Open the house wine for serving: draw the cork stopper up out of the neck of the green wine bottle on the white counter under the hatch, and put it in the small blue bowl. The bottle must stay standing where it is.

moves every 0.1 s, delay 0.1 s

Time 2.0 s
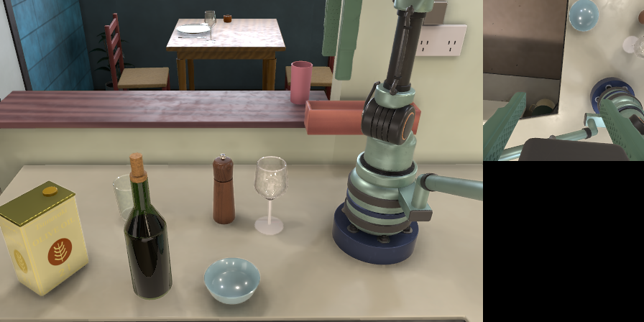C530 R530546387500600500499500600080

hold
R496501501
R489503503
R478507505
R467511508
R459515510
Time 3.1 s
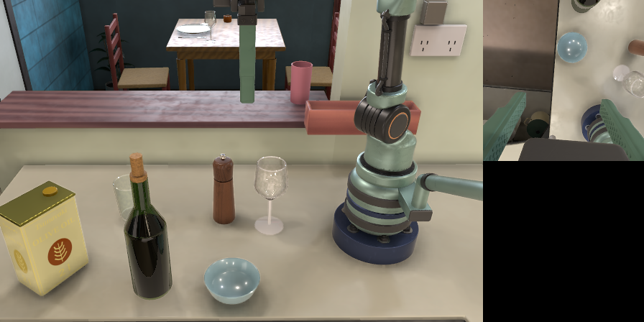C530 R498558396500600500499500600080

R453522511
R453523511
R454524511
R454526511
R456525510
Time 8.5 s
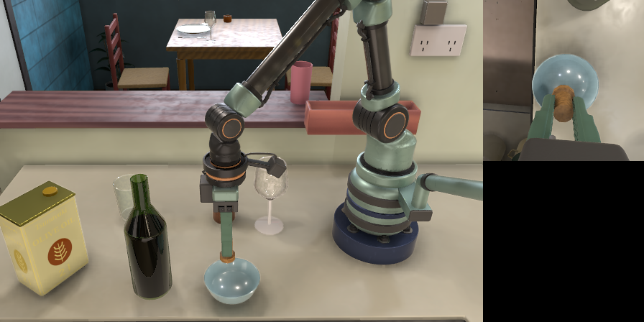C530 R495634401500600500499500600018

hold
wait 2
R502506501
R503513502
R504522502
R504528502
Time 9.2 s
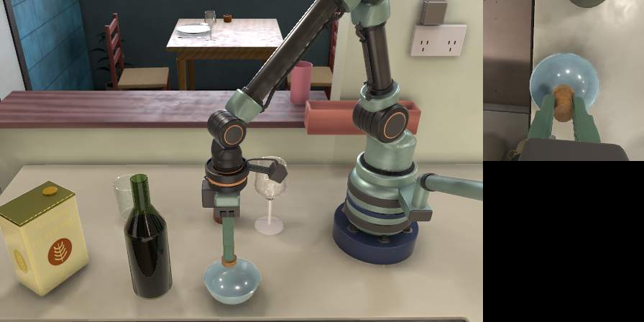C530 R496637402500600500499500600018

R503530502
R502529501
R500522500
R500516500
R500511500
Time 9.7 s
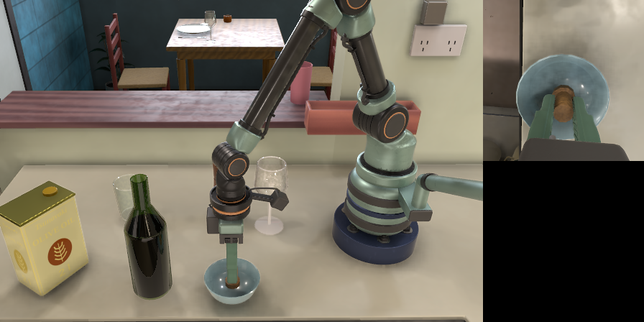C530 R497651402500600500499500600018

R500509500
R500505500
hold
hold
R500500500500500500518
hold
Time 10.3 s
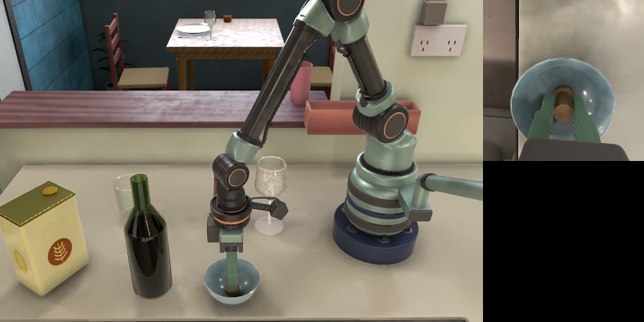C530 R497654402500600500499500600018

hold
hold
R500498500
R500493500
R500485500500500500503
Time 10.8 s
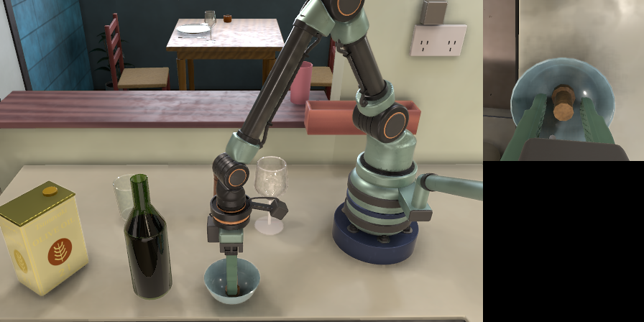C530 R497654402500600500499500600036

R500474500
R500465500500500500532
R500459500
R500459500500500500511
R500467500
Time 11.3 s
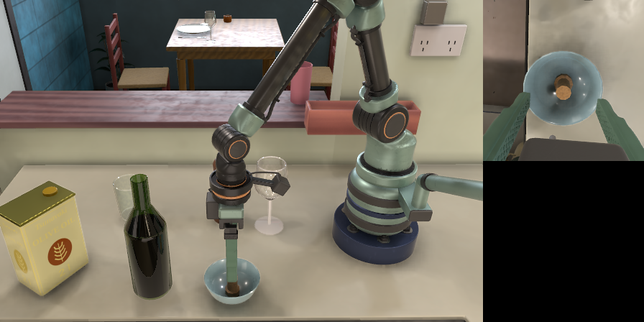C530 R497637402500600500499500600080

R500478500
R500489500
hold
hold
hold
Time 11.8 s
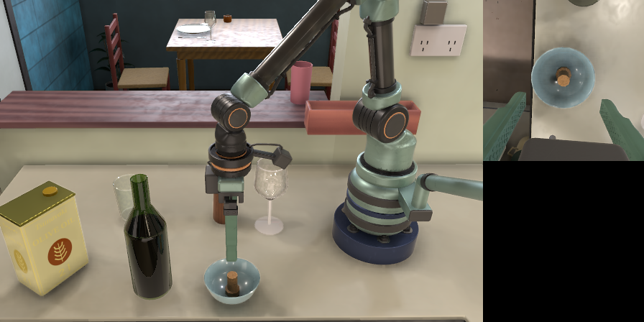C530 R497629402500600500499500600080

hold
hold
hold
hold
hold
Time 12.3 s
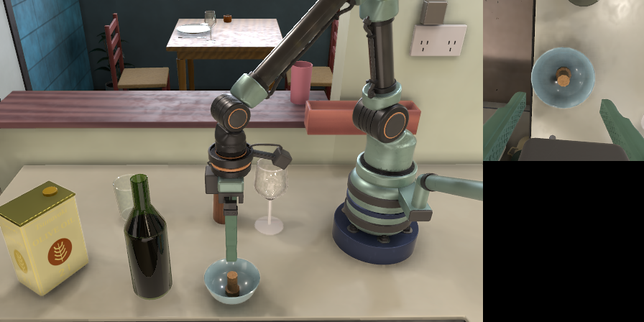C530 R497629402500600500499500600080

hold
hold
hold
hold
hold
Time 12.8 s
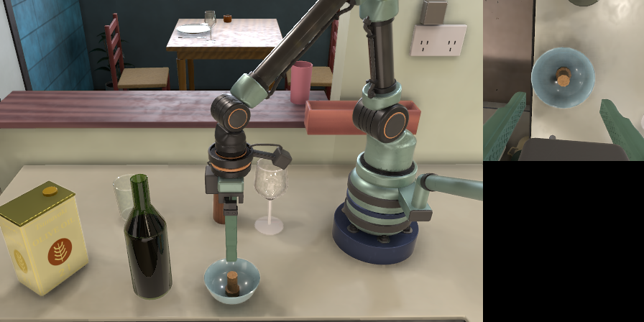C530 R497629402500600500499500600080

done
